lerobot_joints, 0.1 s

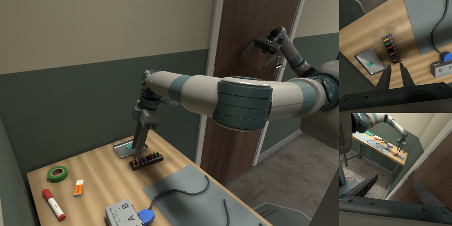R joints 67 30 -34 103 -65 85 -49, 543 -32 1135, -20 86 -48, 89 36 28, 128. L joints 53 111 -62 109 84 -79 85, 314 752 927, 1 26 -96, -99 14 3, 31. Torso joints 631. Camera -292 967 1409, 77 -44 -46, -47 -88 4
{"right_j1.pos": 67.3, "right_j2.pos": 30.0, "right_j3.pos": -33.9, "right_j4.pos": 102.8, "right_j5.pos": -65.2, "right_j6.pos": 85.4, "right_j7.pos": -49.0, "right_grip.pos": 100, "left_j1.pos": 53.2, "left_j2.pos": 111.3, "left_j3.pos": -62.3, "left_j4.pos": 108.9, "left_j5.pos": 84.0, "left_j6.pos": -78.8, "left_j7.pos": 84.8, "left_grip.pos": 24, "t1.pos": 631.5}

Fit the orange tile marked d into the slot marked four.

{"right_j1.pos": 67.4, "right_j2.pos": 30.0, "right_j3.pos": -33.8, "right_j4.pos": 102.8, "right_j5.pos": -65.2, "right_j6.pos": 85.5, "right_j7.pos": -49.0, "right_grip.pos": 100, "left_j1.pos": 52.4, "left_j2.pos": 109.9, "left_j3.pos": -63.5, "left_j4.pos": 106.0, "left_j5.pos": 83.5, "left_j6.pos": -78.6, "left_j7.pos": 94.9, "left_grip.pos": 24, "t1.pos": 630.7}
